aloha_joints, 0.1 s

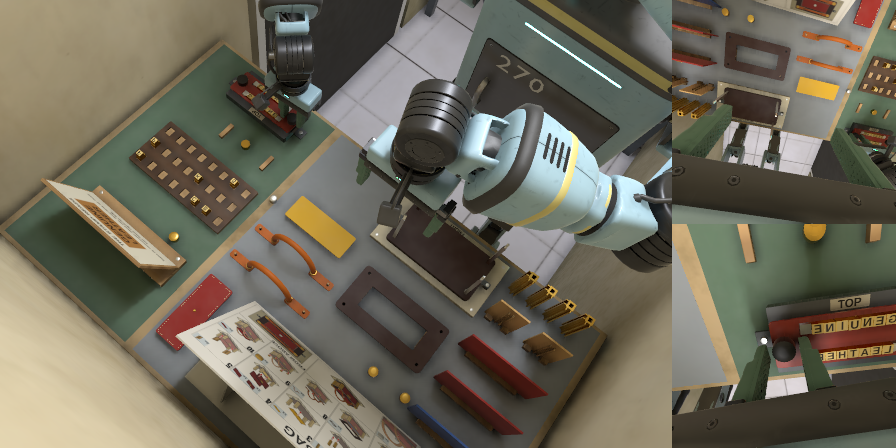R joints 81 83 -104 124 68 -63 42, 284 -400 45, 1 1 -100, 8 -100 -1, 33. L joints 117 -2 -81 65 -78 104 -110, 459 -60 399, 0 0 -100, 0 -100 0, 110. Torso joints 506. Base. Camera 796 26 1115, -33 -17 -93, -63 77 9
[2.044, -0.039, -1.421, 1.141, -1.358, 1.812, -1.913, 1.00, 1.406, 1.455, -1.817, 2.165, 1.179, -1.102, 0.726, 0.30, 0.506, 0.000, 0.000, 0.000]

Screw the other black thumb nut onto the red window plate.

[2.045, -0.039, -1.421, 1.142, -1.358, 1.812, -1.912, 1.00, 1.393, 1.454, -1.802, 2.164, 1.178, -1.109, 0.255, 0.30, 0.505, 0.000, 0.000, 0.000]
